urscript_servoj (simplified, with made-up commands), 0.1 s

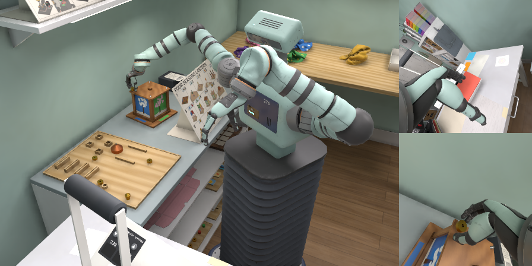R joints 79 117 -110 88 -126 59 -110, 281 -741 172, -1 0 -100, 13 -99 0, 35, tips 12 16 105, 20 63 105, 5 63 105. L joints 114 80 -65 97 131 -113 82, 470 260 512, 0 0 -100, -100 0 0, 81, tips 13 10 103, 18 -89 104, 3 -90 105. Torso joints 308. Base. Camera 952 886 1036, -46 -69 -55, -83 55 0
right: servoj([1.3778, 2.0426, -1.9118, 1.5419, -2.1933, 1.0319, -1.9268])
right: rq_move(144)
right: set_thumb([0.012, 0.016, 0.105])
right: set_index([0.020, 0.063, 0.105])
right: set_middle([0.005, 0.063, 0.105])
left: servoj([1.9885, 1.3905, -1.1374, 1.6875, 2.2843, -1.9727, 1.4229])
left: rq_move(0)
left: set_thumb([0.013, 0.010, 0.103])
left: set_index([0.018, -0.089, 0.104])
left: set_middle([0.003, -0.090, 0.105])
set_torso([0.308])
set_base([0.000, 0.000, 0.0000])

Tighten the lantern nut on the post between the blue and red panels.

right: servoj([1.4059, 2.1182, -1.9860, 1.5289, -1.9069, 0.6669, -2.3588])
